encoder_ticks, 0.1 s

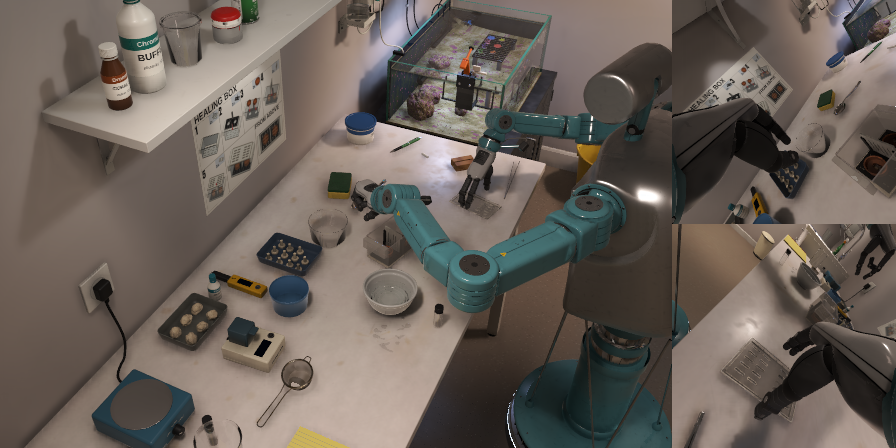R joints 61 33 -53 95 80 -74 -40, 502 -95 37, 0 0 -100, 6 100 0, 94, tips 15 -8 124, 21 102 125, 4 101 125. L joints 96 75 -83 108 71 -37 22, 598 328 197, 31 -11 -94, -89 32 -33, 6, tips 15 -32 124, 15 -62 125, 6 -43 74. Torso joints 213. Base. Camera -211 1447 1288, 48 -60 -63, -79 -62 -2
2740,2423,1447,3133,2959,1210,1593,94,15,-8,124,21,102,125,4,101,125,3141,2903,1099,3277,2854,1631,2294,6,15,-32,124,15,-62,125,6,-43,74,213,0,0,2048

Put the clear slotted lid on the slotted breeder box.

2725,2417,1441,3112,2950,1227,1570,94,15,-7,124,21,101,125,4,101,125,3141,2903,1099,3277,2854,1631,2294,5,15,-33,124,15,-61,125,7,-43,74,213,0,0,2048
